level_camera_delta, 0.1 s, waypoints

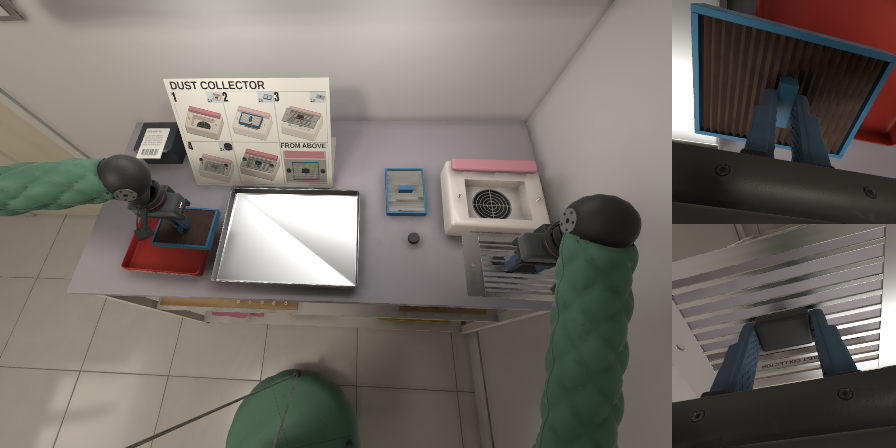R 358 626 182, 0 100 0, -100 0 8, 43. L -431 672 321, 0 100 0, -100 0 10, 13. Base. Camera 775, -5 91 42, 100 6 0

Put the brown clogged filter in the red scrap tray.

R500500500500499500490 L451505496500497500487 B500500500
